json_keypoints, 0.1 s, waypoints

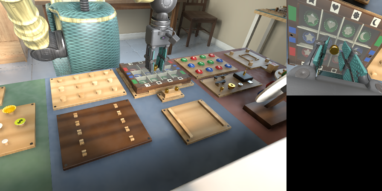R 505 168 47, 1 0 -100, 0 -100 0, 34. Camera 1049 -156 381, -70 37 -61, 41 91 7
{"arm": {"points": [504.7, 168.1, 166.7, 505.2, 194.6, 46.5, 505.4, 140.5, 46.8]}}

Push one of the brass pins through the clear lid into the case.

{"arm": {"points": [504.7, 168.4, 176.7, 505.2, 194.6, 56.5, 505.5, 140.5, 56.9]}}
